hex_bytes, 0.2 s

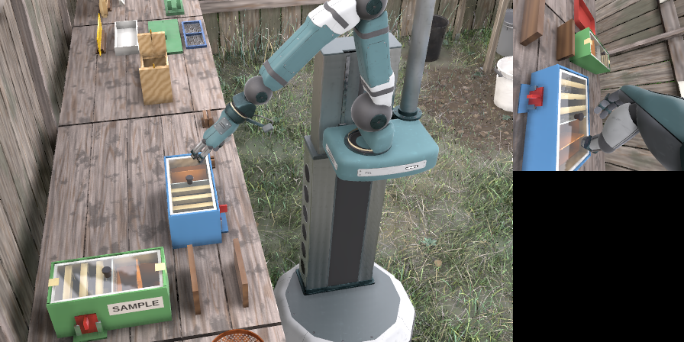R -150 1003 1357, -37 87 34, -68 0 -73, 49, tips 15 15 125, 21 79 125, 4 79 125. Base. Camera 1222, -1 62 79, 100 1 0

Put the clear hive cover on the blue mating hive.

done
